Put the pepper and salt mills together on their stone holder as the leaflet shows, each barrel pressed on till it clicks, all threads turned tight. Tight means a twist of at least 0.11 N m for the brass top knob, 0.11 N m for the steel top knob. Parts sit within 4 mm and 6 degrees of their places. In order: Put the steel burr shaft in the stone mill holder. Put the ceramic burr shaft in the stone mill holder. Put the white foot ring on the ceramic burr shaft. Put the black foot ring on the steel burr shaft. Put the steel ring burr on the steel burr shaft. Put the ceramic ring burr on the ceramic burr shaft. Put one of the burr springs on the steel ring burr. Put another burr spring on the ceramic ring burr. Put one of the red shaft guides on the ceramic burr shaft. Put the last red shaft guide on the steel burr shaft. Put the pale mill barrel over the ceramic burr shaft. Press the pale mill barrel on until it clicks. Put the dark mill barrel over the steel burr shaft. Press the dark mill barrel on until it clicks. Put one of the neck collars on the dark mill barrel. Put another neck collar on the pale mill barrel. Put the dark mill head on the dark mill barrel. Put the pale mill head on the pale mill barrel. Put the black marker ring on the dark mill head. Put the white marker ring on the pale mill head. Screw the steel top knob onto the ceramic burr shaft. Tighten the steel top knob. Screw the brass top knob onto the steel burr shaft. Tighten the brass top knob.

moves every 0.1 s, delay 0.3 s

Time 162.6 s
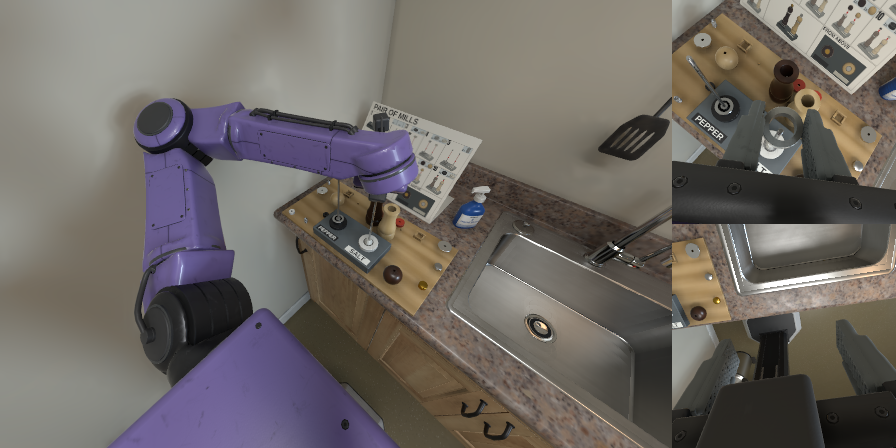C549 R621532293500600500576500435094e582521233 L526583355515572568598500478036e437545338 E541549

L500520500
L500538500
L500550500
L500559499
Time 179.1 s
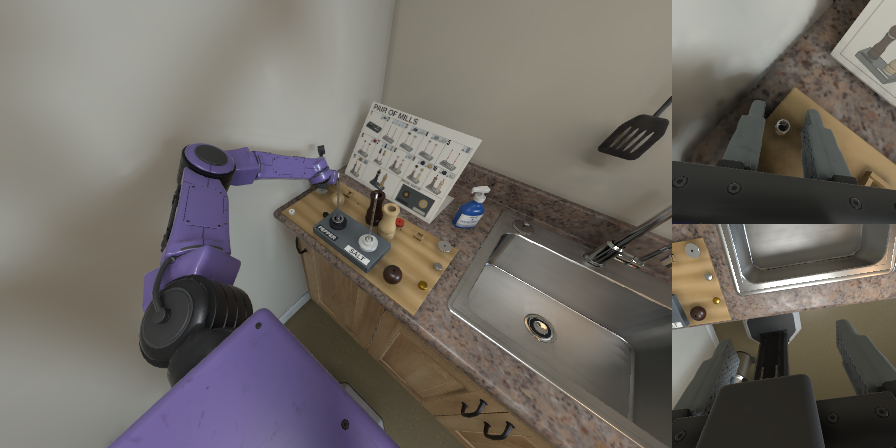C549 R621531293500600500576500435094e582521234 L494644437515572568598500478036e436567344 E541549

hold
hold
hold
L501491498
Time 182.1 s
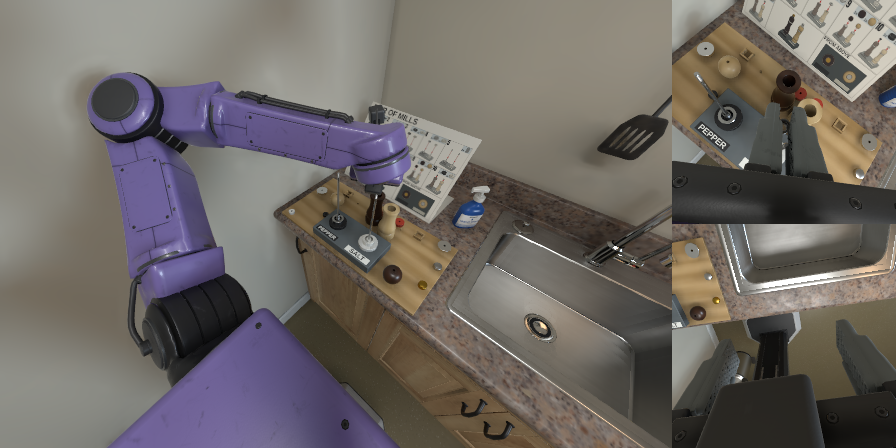C549 R621531293500600500576500435094e582521234 L525583356515571568598500478011e435534331 E541549

hold
L500502500
L500505500
L500507500
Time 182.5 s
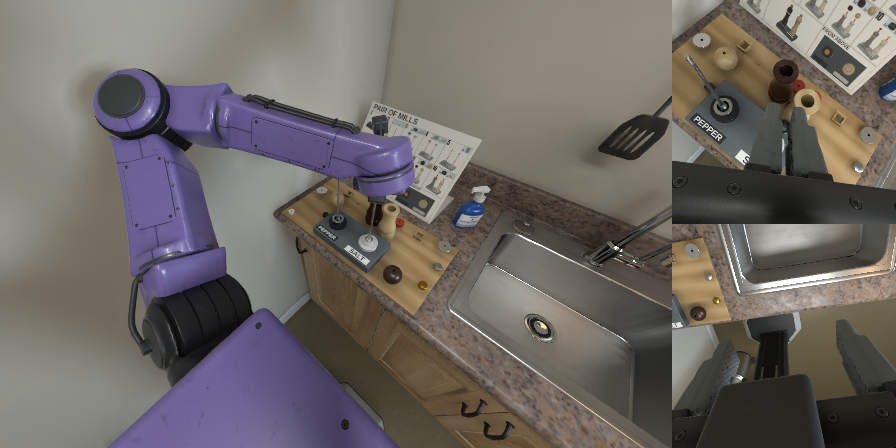C549 R621531293500600500576500435094e582521234 L526584354515572568598500478011e436534331 E541549

L500508500
hold
hold
hold
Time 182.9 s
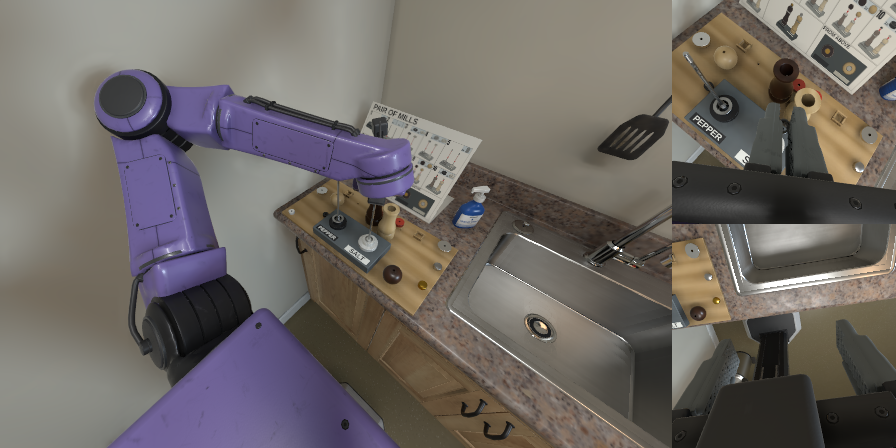C549 R621531293500600500576500435094e582521234 L526585354515572568598500478011e436534332 E541549

hold
L500516500
L500533500
L499550500
L500558500
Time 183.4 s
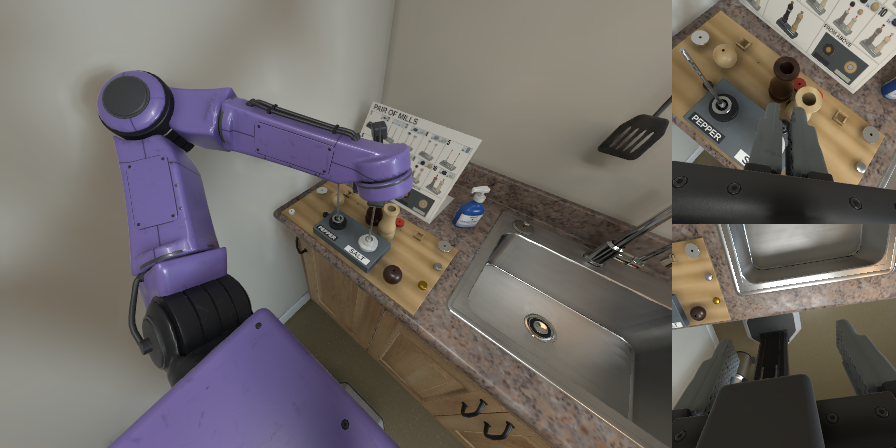C549 R621531293500600500576500435094e582521234 L526586354515572568598500478011e436535332 E541549

L500563500
L500564500
L500560499
L499553499
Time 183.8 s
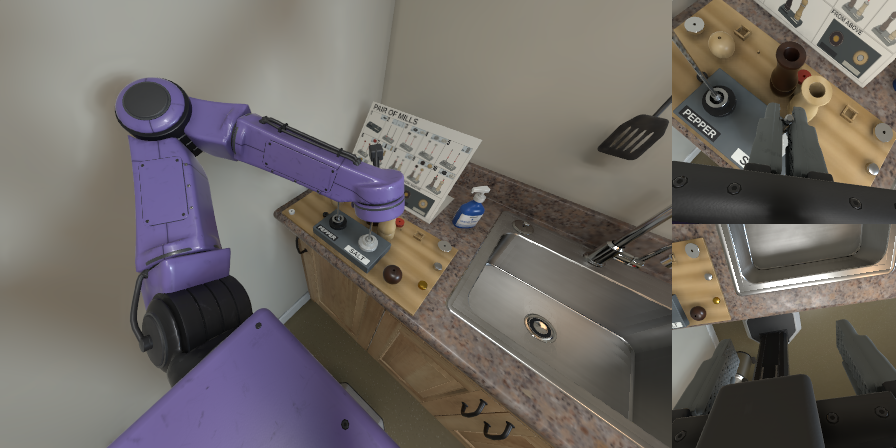C549 R621531293500600500576500435094e582521234 L526602355515572568598500478011e440539336 E541549

L499540499
L499528499
L500520499
L500516499
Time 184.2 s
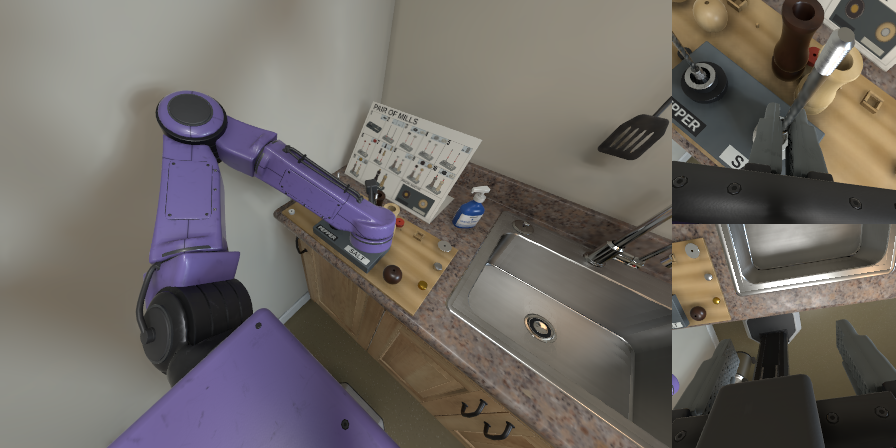C549 R621531293500600500576500435094e582521234 L526622355515572568598500478011e447545341 E541549

hold
L500505500
hold
hold
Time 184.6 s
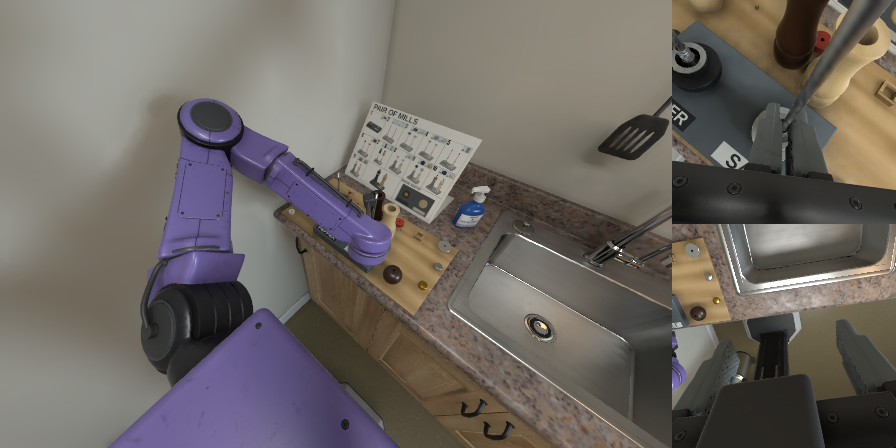C549 R621531293500600500576500435094e582521234 L526629354515572568598500478011e450547342 E541549

hold
L500500500500500500515
hold
hold
hold
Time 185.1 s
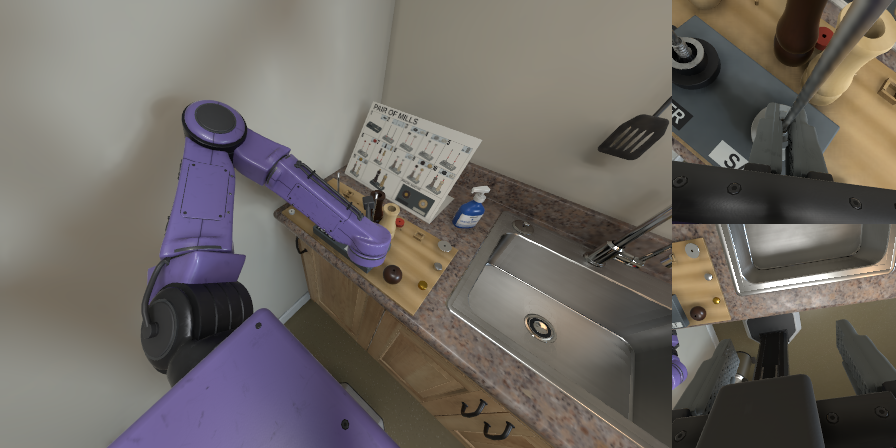C549 R621531293500600500576500435094e582521234 L526629355515572568598500478011e450547342 E541549

L498494495499497501516
L496484486497492501500
L500475478496487501500
L510471474496482500500
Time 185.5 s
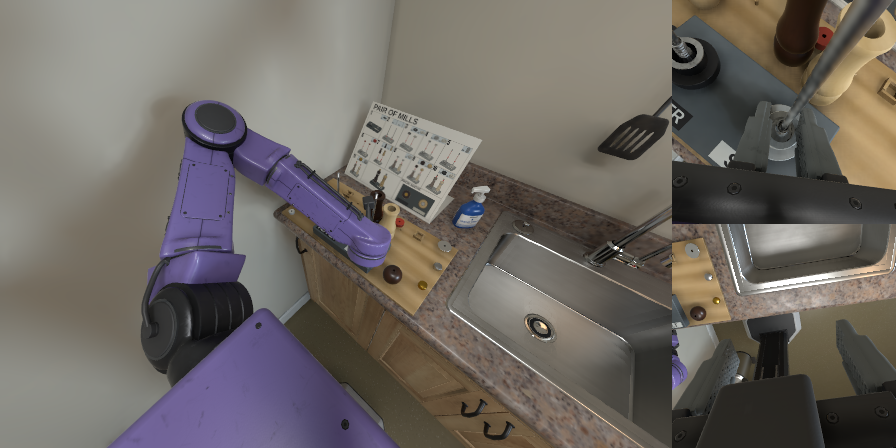C549 R621531293500600500576500435094e582521234 L526629355515572568598500478039e450547342 E541549

L525476480499479500500
L543486491502477500500
L555497504503477501500
L560505516501476500500
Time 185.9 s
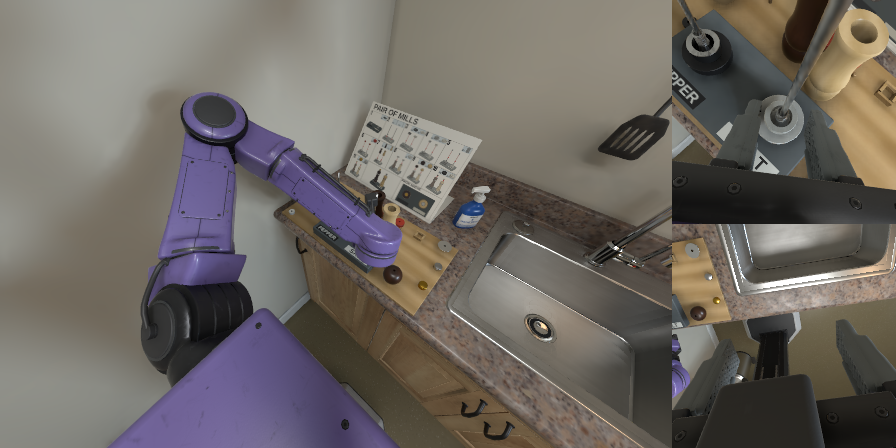C549 R621531293500600500576500435094e583521234 L527622348505574567600500493042e458542340 E541549

L558510525498476499500
L554513532496477498500
L548515539496477498500
L543517545497478498500
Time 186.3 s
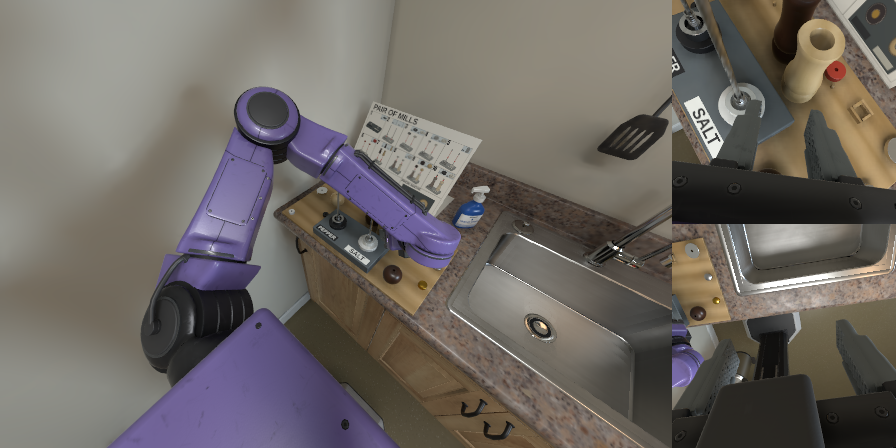C549 R621532293500600500576500435094e582521234 L544620350486573567598501520042e483544336 E541549

L530519551500479499500
L512521557503482501500
L492522556505486502500
L476520549505490502500
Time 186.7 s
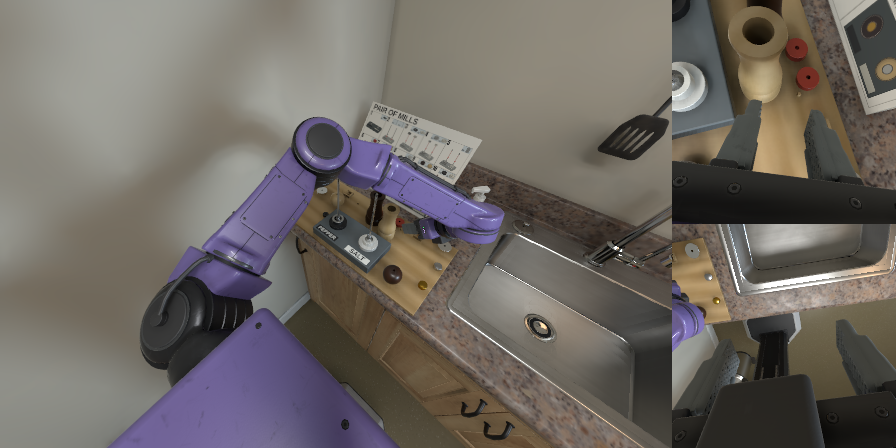C549 R621531293500600500576500435094e582521234 L560625362470576557589501546042e500555332 E541549

L472515536504494502500
L479508522
L490503510
hold
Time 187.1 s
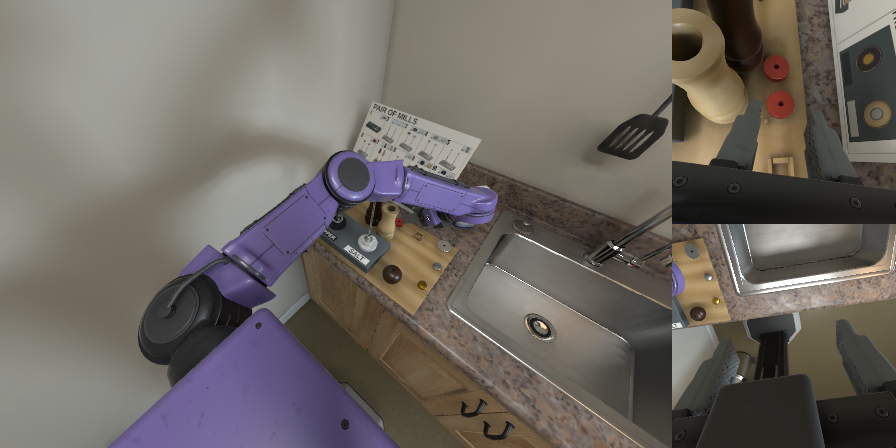C549 R621532293500600500576500435094e582521234 L558633379459573554580501560042e503564331 E541549

hold
hold
L500509501
L500518501
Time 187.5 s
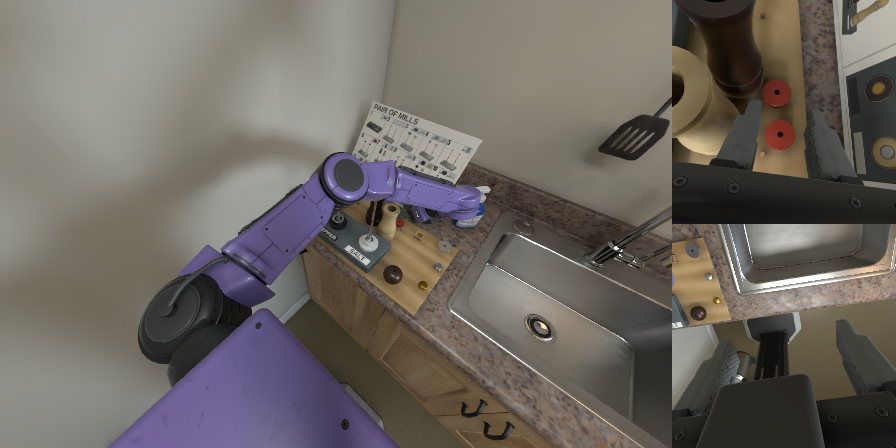C549 R621531293500600500576500435094e582521234 L555634382457572555579501561042e502564332 E541549

L500525500
L501524500501500500500
L501520500
L501515500
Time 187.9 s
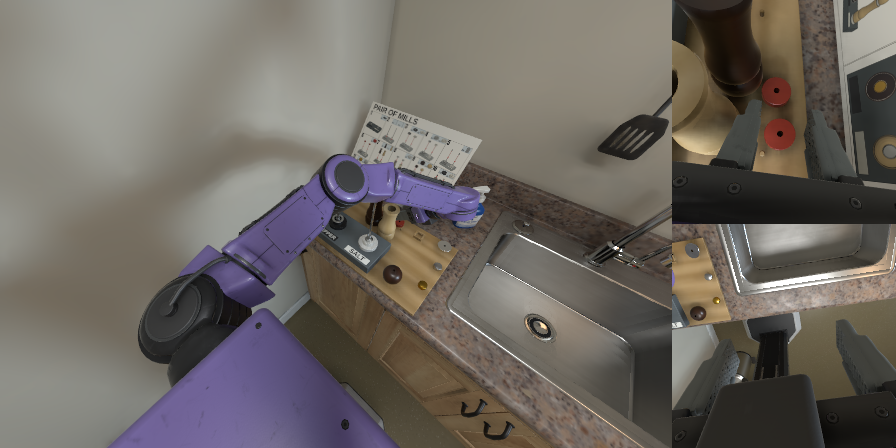C549 R621531293500600500576500435094e582521234 L555637383457572555579500561042e503567332 E541549

L500509500
hold
hold
hold
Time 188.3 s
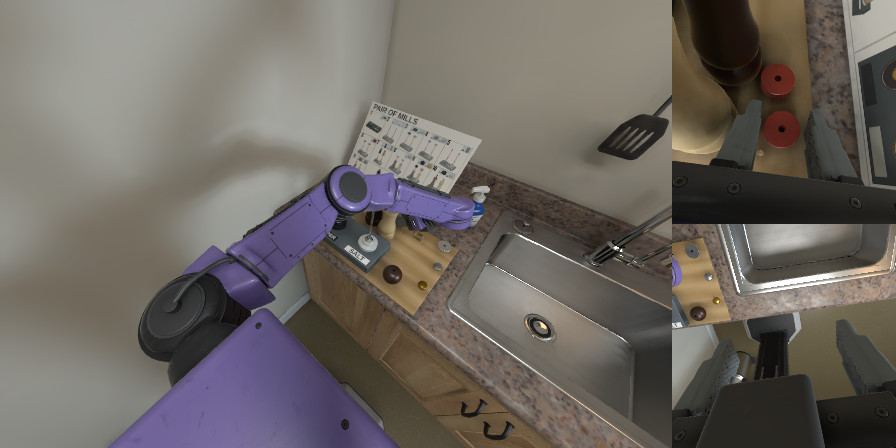C549 R621532293500600500576500435094e582521234 L555644383457572555579500561042e504571331 E541549

L500500500500500500460
L500500500500500500460
L500500500500500500490
L500500500500500500490
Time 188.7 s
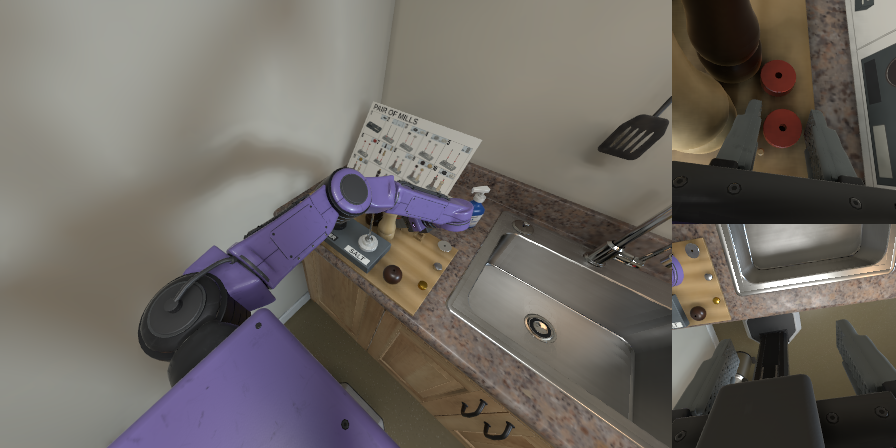C549 R621531293500600500576500435094e582521234 L555644383457572555579500561037e504572331 E541549

L500497500500500500490
L501482499
L502464499500501500500
L503446498500502500500
L503435496
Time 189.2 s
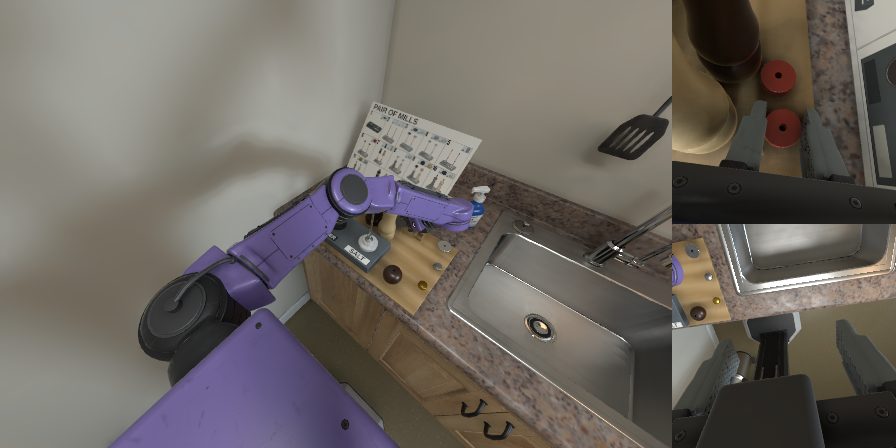C549 R621532293500600500576500435094e582521234 L555643383457572555579500561033e504571331 E541549

L501430494500502500500
L497428491500502500500
L490430487
L483433482
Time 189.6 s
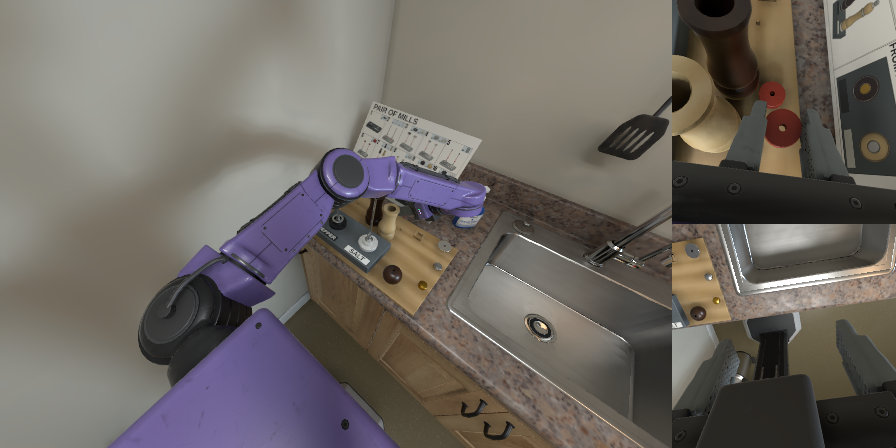C549 R621531293500600500576500435094e582521234 L556624382459572556581500559033e501559332 E541549

L474438476
L468442471
L462448467
L458452464499498501500
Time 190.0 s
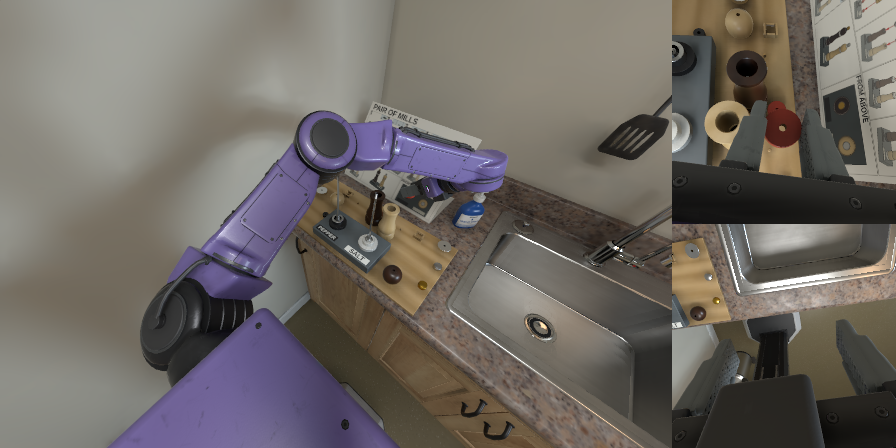C549 R621532293500600500576500435094e582521234 L552602376460572557582499558033e493543331 E541549

L454459461499497501500
L452467460
L454486465500497500500
L459504472500497500500
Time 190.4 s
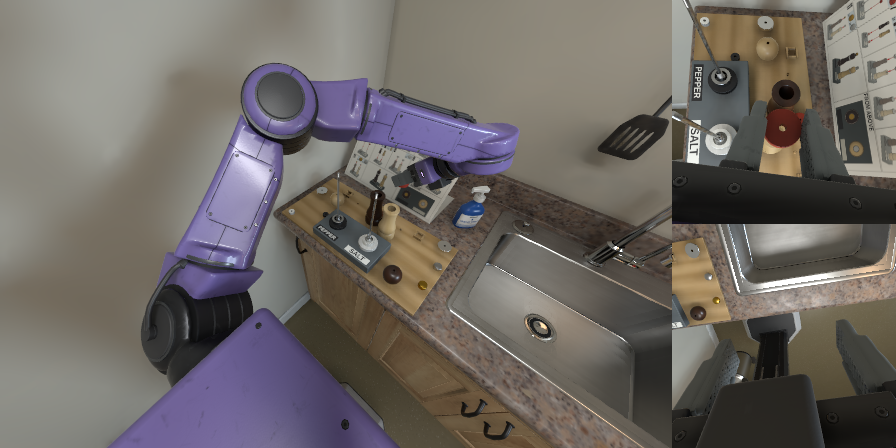C549 R621532293500600500576500435094e582521234 L539585365460572557581499558033e479529328 E541549

L472512482
L485510491499498501500
hold
hold
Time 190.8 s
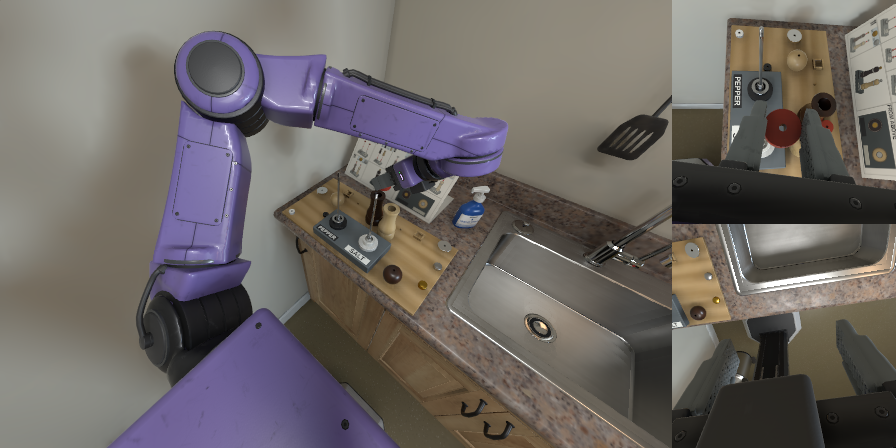C549 R621531293500600500576500435094e583521234 L525583355459572556580499560033e467524328 E541549

hold
hold
hold
hold
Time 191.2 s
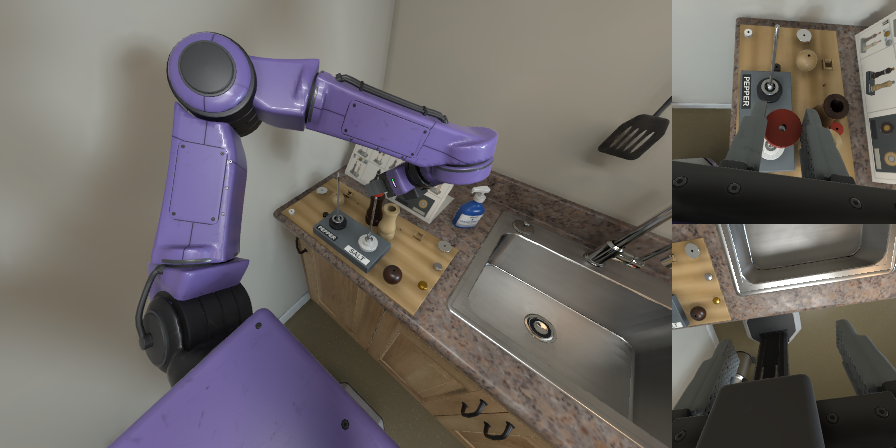C549 R621532293500600500576500435094e582521234 L524584354457572555579500561033e466525328 E541549

L499500501
hold
hold
hold
L500503500
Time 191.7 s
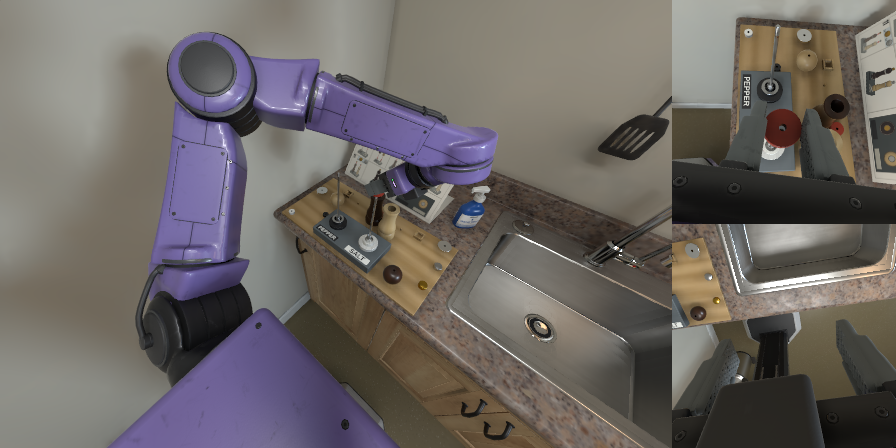C549 R621532293500600500576500435094e582521234 L524584354458572555579500561033e466525328 E541549

L500505500
L500507499
L500507499
L500506499
L500503500
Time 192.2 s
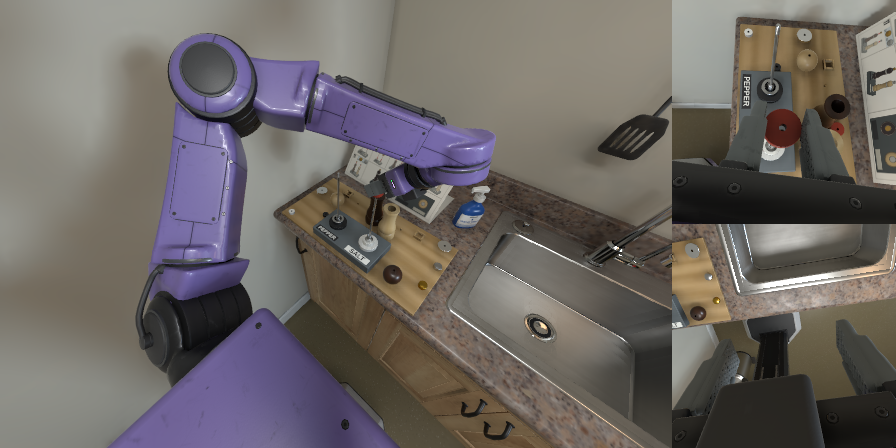C549 R621531293500600500576500435094e582521234 L524585354458572555579500561033e466525328 E541549

hold
hold
L500514500
L500529500
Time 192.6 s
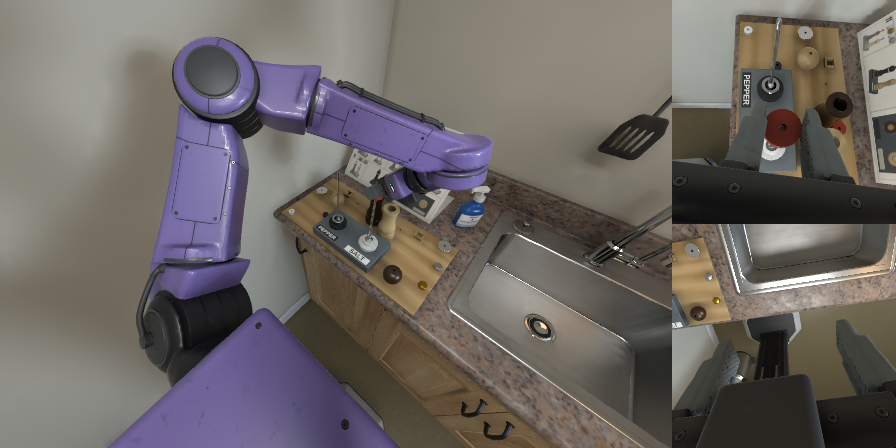C549 R621531293500600500576500435094e582521234 L524587354458572555579500561033e466526329 E541549

L500546500
L500554500
L500559500
L500559500
L500553499
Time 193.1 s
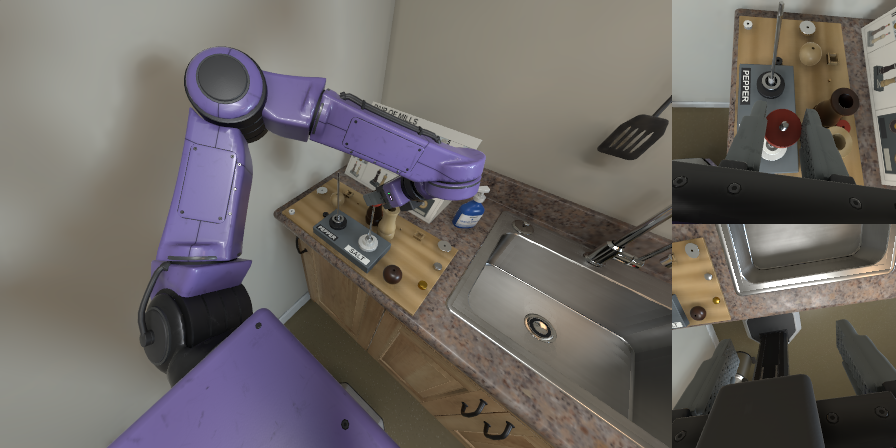C549 R621531293500600500576500435094e582521234 L524596354457572555579500561033e469532333 E541549

L500545499
L500533499
L500524499
L500517500
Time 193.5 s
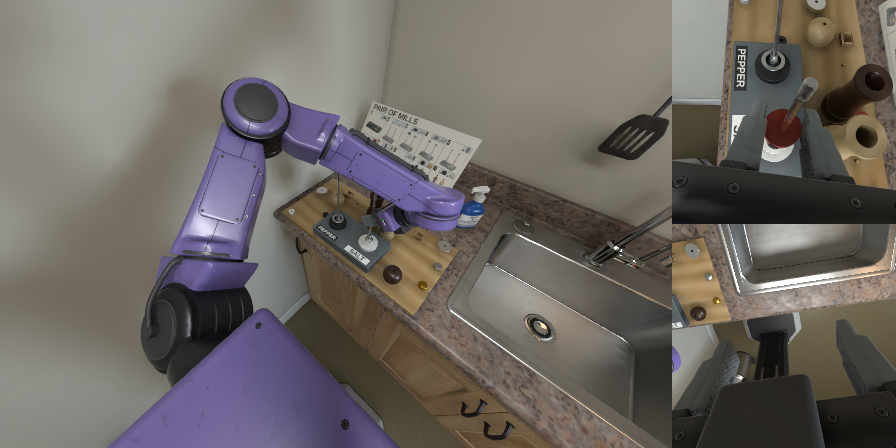C549 R621531293500600500576500435094e582521234 L524615354457572555579500561033e473541338 E541549

L500514500
L499509500
L500505500
hold
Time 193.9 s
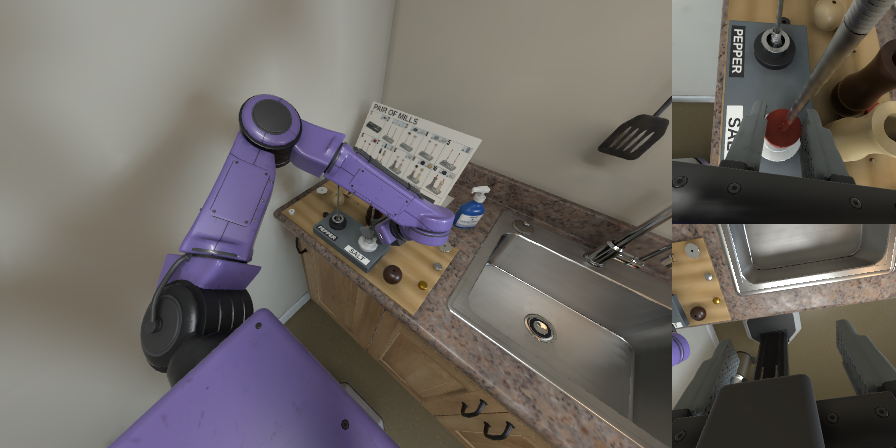C549 R621531293500600500576500435094e582521234 L524623354458572555579500561033e475545340 E541549

hold
hold
hold
L499501500500500500516
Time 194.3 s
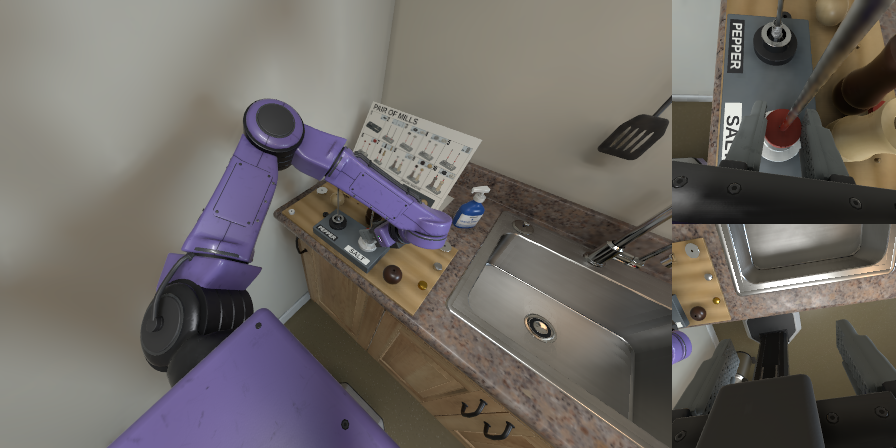C549 R621531293500600500576500435094e582521234 L524625354458572555579500561033e475546340 E541549

hold
hold
L500500500
L503493497499498499500
L508482492497494497500
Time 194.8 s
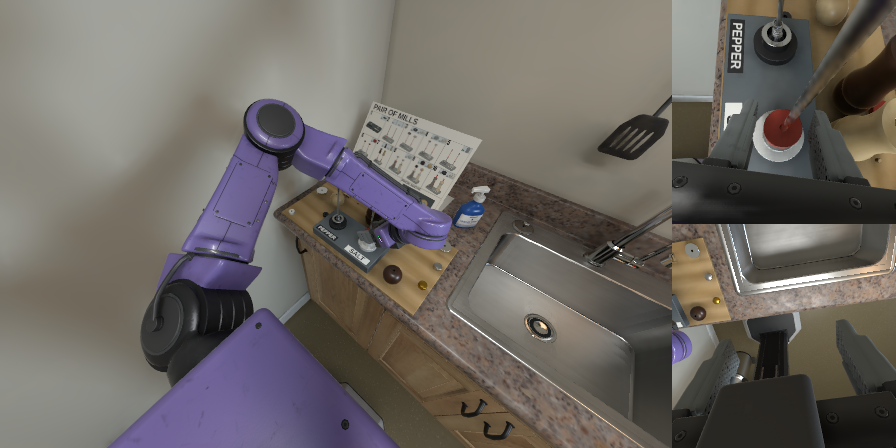C549 R621531293500600500576500435094e582521234 L524625354458572555579500561049e475546340 E541549

L514471489494489495500
L519465488493484493500
L522466490492481492500
L523470494493479492500
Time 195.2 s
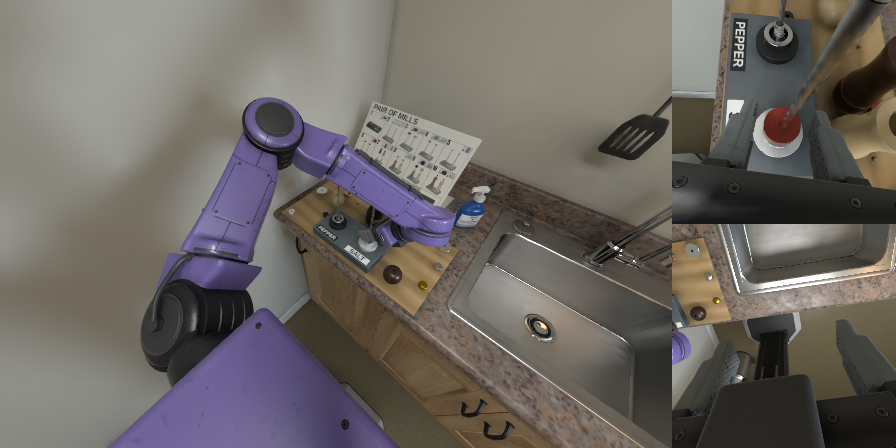C549 R621531293500600500576500435094e582521234 L526621352457574551576500565049e475545339 E541549

L523476500494478493500
L523481505495477493500
L524486509496477493500
L524489511497477493500
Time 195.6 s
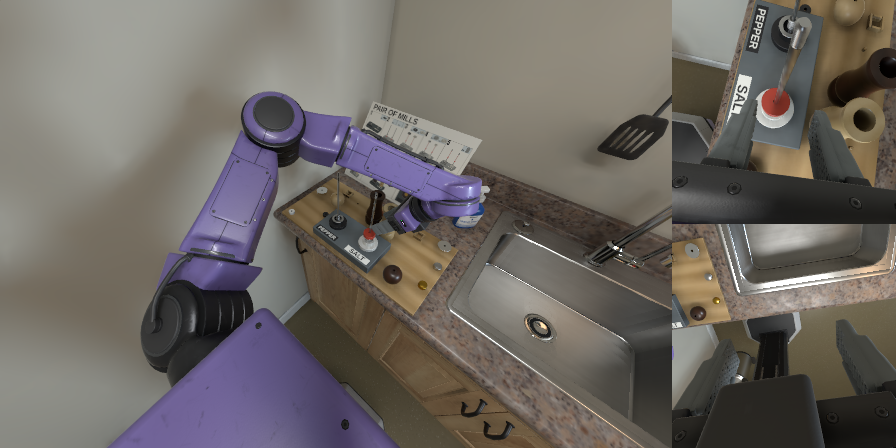C549 R621531293500600500576500435094e582521234 L533610350454582534559500581049e478543338 E541549

L523492514497478493500
L522494516497478492500
L522497520498478491500
L522500523498478490500
